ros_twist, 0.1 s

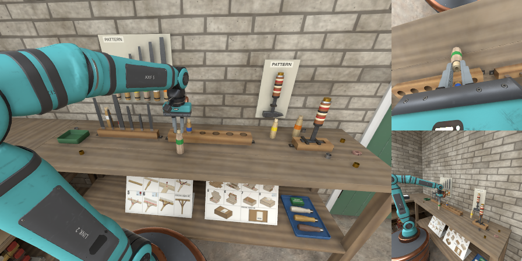R 363 -271 134, 0 0 -100, 41 91 0, 18. Camera -296 -140 507, 83 -26 -49, -31 -95 -1

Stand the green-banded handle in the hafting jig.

twist: {linear: {x: 0.040, y: -0.150, z: 0.114}, angular: {x: 0.00, y: 0.00, z: 0.00}}
gripper: {position: 0.000}
